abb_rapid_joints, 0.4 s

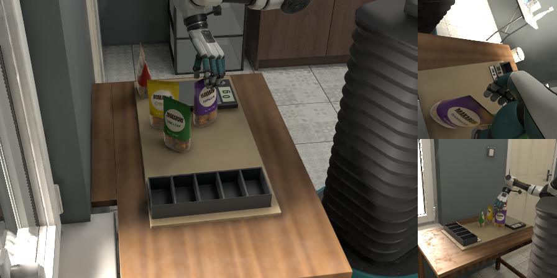R joints 24 34 84 73 -98 -99, 474 -346 157, 25 4 -97, -14 99 0, 55, tips 15 11 124, 21 81 126, 4 82 125, -12 82 122, -27 86 109. Torso joints 339. Base. Camera 1309 770 991, -49 -64 -60, -80 59 2
MoveAbsJ [23.7,34.3,83.6,72.6,-98.0,-98.6], vmax, fine, tool0;
g_MoveTo 55.4;
Set_thumb [15.1,11.5,124.5];
Set_index [21.0,81.5,125.6];
Set_middle [4.1,82.3,125.4];
Set_ring [-12.4,82.4,121.7];
Set_little [-27.0,86.1,109.3];
Set_torso [339.3];
Set_base [0.0,0.0,0.0];

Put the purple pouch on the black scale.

MoveAbsJ [23.5,32.7,80.4,70.5,-96.5,-101.6], vmax, fine, tool0;
g_MoveTo 28.3;
Set_thumb [15.1,26.7,124.5];
Set_index [21.0,68.1,125.7];
Set_middle [4.1,68.9,125.4];
Set_ring [-12.4,70.3,121.7];
Set_little [-27.2,70.6,109.2];
